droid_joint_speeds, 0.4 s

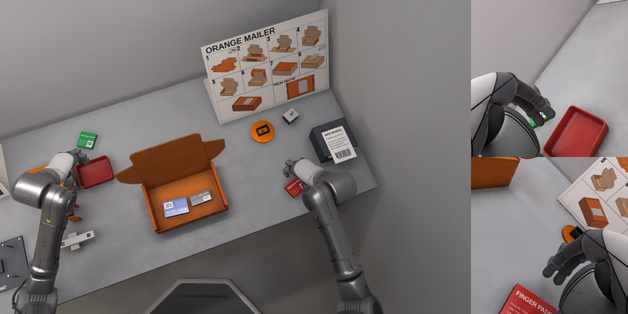R joints 7 38 -8 114 51 -76 -15, 551 -337 835, -2 -2 -100, 77 64 -2, 60, tips 12 13 134, 26 89 135, 7 89 135, -11 43 72. L joints 9 26 -2 125 25 -94 14, 546 342 909, -3 0 -100, -99 11 3, 68, tips 12 -9 134, 26 -93 135, 6 -93 135, -11 -43 71. Torso joints 769. Base. Camera 210 -139 2099, 32 0 -95, 1 -100 0

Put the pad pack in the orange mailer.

[0.00, 0.00, 0.00, 0.00, 0.00, 0.00, 0.00, 0.42, 0.000, 0.000, 0.000, 0.000, 0.000, 0.000, 0.000, 0.000, 0.000, 0.000, 0.000, 0.000, 0.45, 0.13, 0.00, -0.75, 0.24, 0.30, -0.28, 0.34, 0.000, 0.000, 0.000, 0.000, 0.000, 0.000, 0.000, 0.000, 0.000, 0.000, 0.000, 0.000, 0.000, 0.000, 0.000, 0.000]
